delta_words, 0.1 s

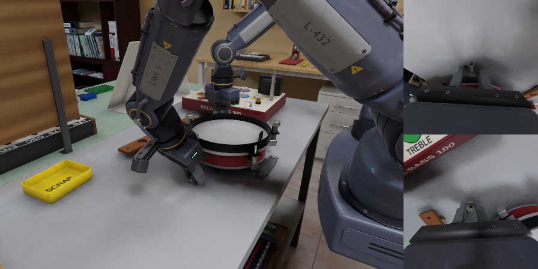R 66 339 865, 1 100 0, 66 -1 -75, 23. L -13 351 563, 35 88 33, -69 0 73, 34. Base. Camera 369, 0 40 91, 100 -1 0

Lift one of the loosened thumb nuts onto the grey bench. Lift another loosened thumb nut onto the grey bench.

R right 0 tipaway 0 close 9 L right 0 tipaway 0 close 19 B500500500
